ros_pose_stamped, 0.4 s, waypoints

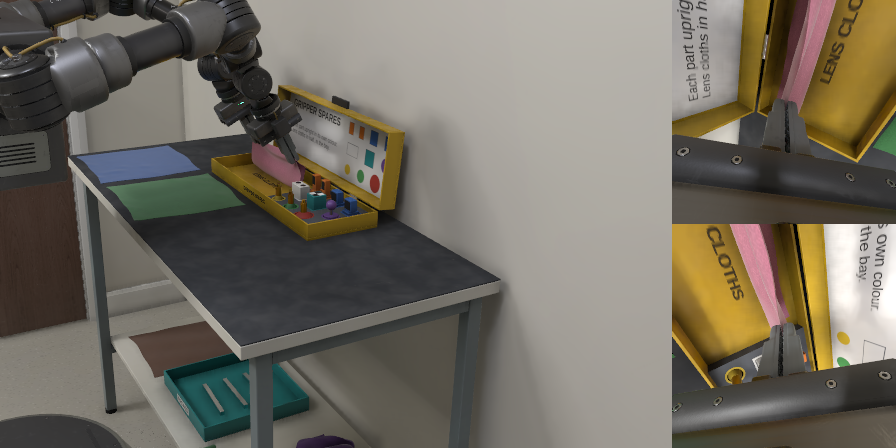R 675 -26 893, 46 -2 -89, 89 -4 46, 2. L 682 167 893, 46 -2 -89, -89 4 -46, 2. Base. Camera -215 -1605 1436, 50 78 -36, 85 -53 2
right_pose: {position: {x: 0.6747, y: -0.0264, z: 0.8933}, orientation: {x: 0.701, y: 0.672, z: 0.164, w: 0.172}}
right_gripper: {position: 0.0020}
left_pose: {position: {x: 0.6821, y: 0.1675, z: 0.8932}, orientation: {x: -0.671, y: 0.702, z: -0.172, w: 0.163}}
left_gripper: {position: 0.0019}
base: {forward: 0.0000, left: 0.0000, turn_left: 0.000}

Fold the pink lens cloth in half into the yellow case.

right_pose: {position: {x: 0.6505, y: -0.0249, z: 0.8680}, orientation: {x: 0.699, y: 0.670, z: 0.172, w: 0.184}}
right_gripper: {position: 0.0016}
left_pose: {position: {x: 0.6583, y: 0.1686, z: 0.8690}, orientation: {x: -0.669, y: 0.699, z: -0.183, w: 0.174}}
left_gripper: {position: 0.0011}
